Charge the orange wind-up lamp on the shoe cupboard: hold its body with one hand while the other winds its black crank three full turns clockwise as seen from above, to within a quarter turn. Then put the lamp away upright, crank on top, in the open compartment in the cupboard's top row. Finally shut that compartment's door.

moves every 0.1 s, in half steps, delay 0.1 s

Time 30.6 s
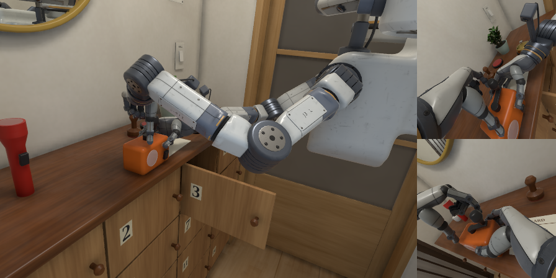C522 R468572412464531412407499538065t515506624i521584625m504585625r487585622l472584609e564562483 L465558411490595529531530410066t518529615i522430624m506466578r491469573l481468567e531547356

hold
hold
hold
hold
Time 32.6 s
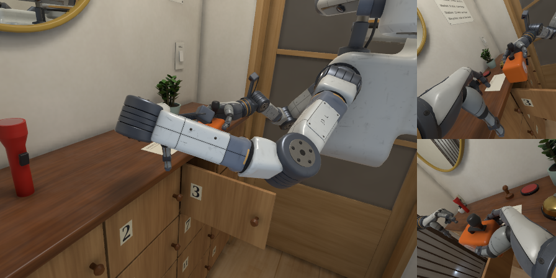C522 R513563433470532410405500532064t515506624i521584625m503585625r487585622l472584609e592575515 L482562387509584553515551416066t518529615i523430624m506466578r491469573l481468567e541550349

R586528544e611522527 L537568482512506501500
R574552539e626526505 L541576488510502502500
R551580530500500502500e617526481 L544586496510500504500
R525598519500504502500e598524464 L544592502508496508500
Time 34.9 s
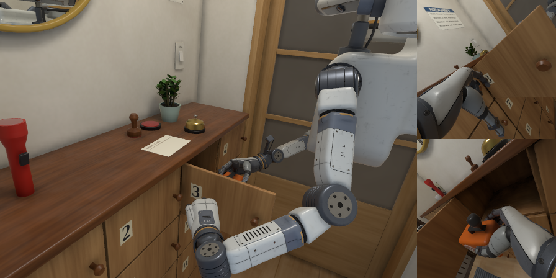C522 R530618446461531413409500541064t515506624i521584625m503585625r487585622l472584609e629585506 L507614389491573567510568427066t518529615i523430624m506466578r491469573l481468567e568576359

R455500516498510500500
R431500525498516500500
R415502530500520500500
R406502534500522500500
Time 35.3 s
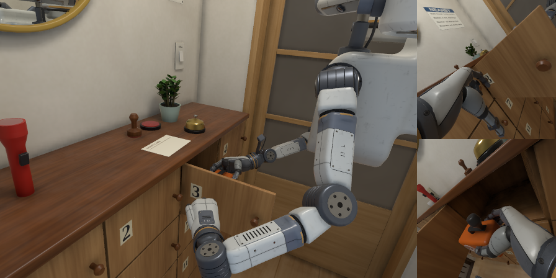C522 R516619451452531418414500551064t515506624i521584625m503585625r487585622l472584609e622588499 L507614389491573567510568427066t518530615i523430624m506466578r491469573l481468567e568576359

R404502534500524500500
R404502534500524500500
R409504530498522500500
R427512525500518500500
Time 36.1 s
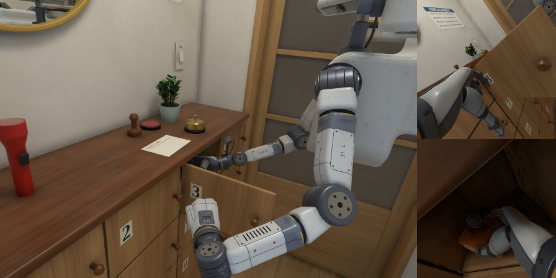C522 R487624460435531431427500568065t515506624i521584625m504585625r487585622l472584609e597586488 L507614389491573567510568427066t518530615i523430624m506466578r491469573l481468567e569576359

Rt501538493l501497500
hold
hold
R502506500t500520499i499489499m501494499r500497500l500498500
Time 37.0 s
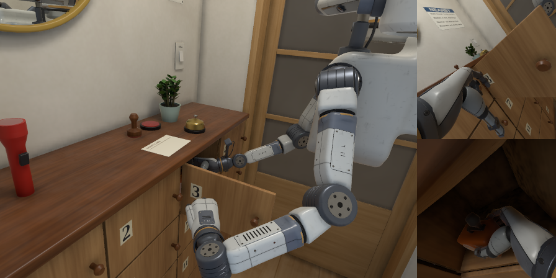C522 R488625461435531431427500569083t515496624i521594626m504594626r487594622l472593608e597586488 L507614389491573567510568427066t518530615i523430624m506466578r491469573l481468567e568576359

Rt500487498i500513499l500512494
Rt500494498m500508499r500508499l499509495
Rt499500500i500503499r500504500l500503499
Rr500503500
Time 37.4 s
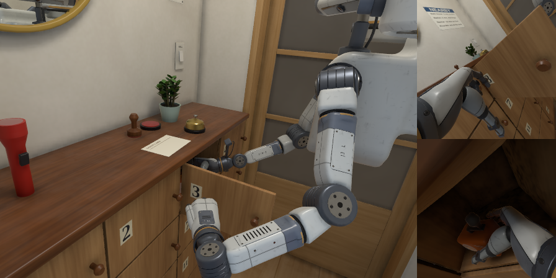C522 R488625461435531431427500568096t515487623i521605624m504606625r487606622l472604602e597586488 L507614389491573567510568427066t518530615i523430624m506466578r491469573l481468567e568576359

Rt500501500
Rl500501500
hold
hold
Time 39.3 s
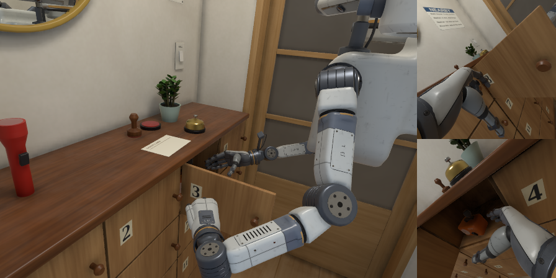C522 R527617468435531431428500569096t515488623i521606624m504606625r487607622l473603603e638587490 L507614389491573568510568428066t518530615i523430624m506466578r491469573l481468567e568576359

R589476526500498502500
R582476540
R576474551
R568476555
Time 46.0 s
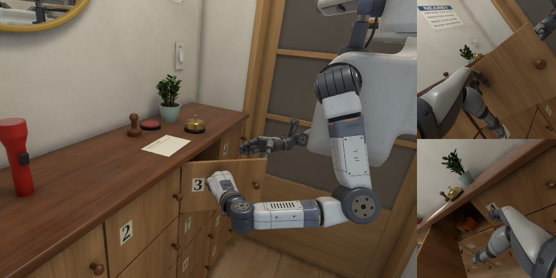C522 R554608486435531431427500569096t515488623i521606624m504606625r487607622l473603603e661564514 L516613430479568570520573435067t518530615i522431624m506466578r491469573l481468567e592583373

L474502553506490502500e487508513
L474502545506492502500e481508513
L472502537506492502500e481510515
L475502529504492502500
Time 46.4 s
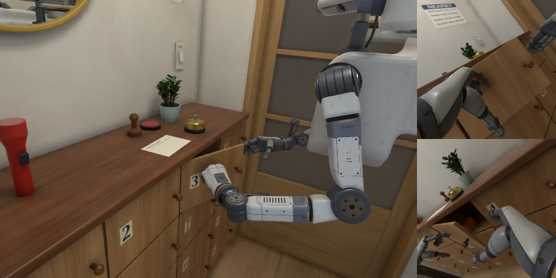C522 R554608486435531431427500569096t515488623i521606624m504606625r487607622l473603603e661564514 L510614440473565571523576440067t518530615i522430624m506466578r491469573l481468567e588585376

L477500523504494502500
L479500519504496502500e482504507
L479500515504496502500e480502501
L481502511e484502501
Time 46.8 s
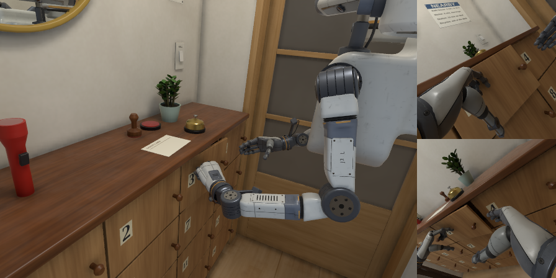C522 R554608486435531431427500569096t515488623i521606624m504606625r487607622l473603603e661564514 L505614444469562572524578443067t518530615i522430624m506466578r491469573l481468567e584586378

L490500508e490502502
Le498500500
hold
L500500500
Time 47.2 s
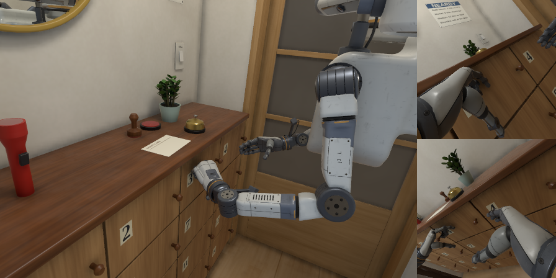C522 R554608486435531431427500569096t515488623i521606624m504606625r487607622l473603603e661564514 L504614445469562572525578443067t518530615i522430624m506466578r491469573l481468567e583587378

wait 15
L511492484500498500500t499490505i499478501m500495515r499496516l501500510
L526482465t498481508i499465500m499459544r496458547l496481537
L540474448t498484507i499470499m498437544r495427544l491441539
L549468438r498433523l490433520
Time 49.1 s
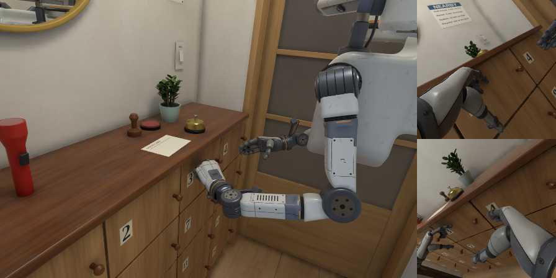C522 R554608486435531431427500569096t515488623i521606624m504606625r487607622l473603603e661564515 L508611440468562572525579443079t516517621i522402625m505444614r488447612l479458596e589584374

L553466434m500473504l495453497
R500500500502500500500 L549468440m500484499l500482493e550466462
L536476454l501494497
L523484469
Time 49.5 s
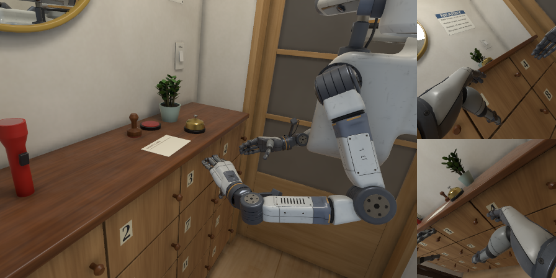C522 R554608486435531431427500569096t515488623i521606624m504606625r487607622l473603603e661564514 L519604426469562572525578443096t515512623i522394624m504395626r488394622l472397603e600577367

L513492487
L504500496
hold
hold
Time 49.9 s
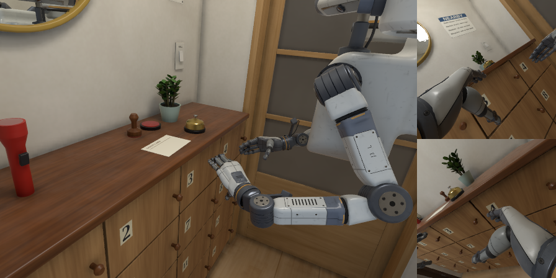C522 R554608486435531431427500569096t515488623i521606624m504606625r487607622l473603603e661564514 L521603424469562572525579443096t515512623i522394624m504393625r488394622l472397603e602576366

hold
hold
hold
hold
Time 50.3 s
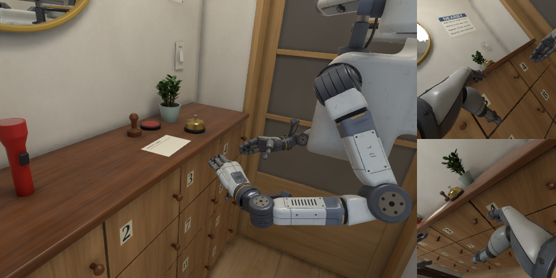C522 R554608486435531431427500569096t515488623i521606624m504606625r487607622l473603603e661564514 L521603424469562572525579444096t515512623i522394624m504393625r488394622l472397603e602576366

hold
hold
hold
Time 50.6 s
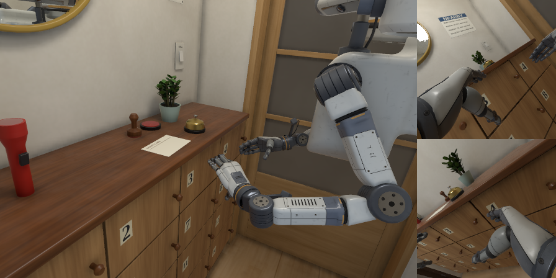C522 R554608486435531431427500569096t515488623i521606624m504606625r487607622l473603603e661564514 L520603424469562572525579443096t515512623i522394624m504393625r488394622l472397603e602576366

hold
hold
hold
hold
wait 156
done
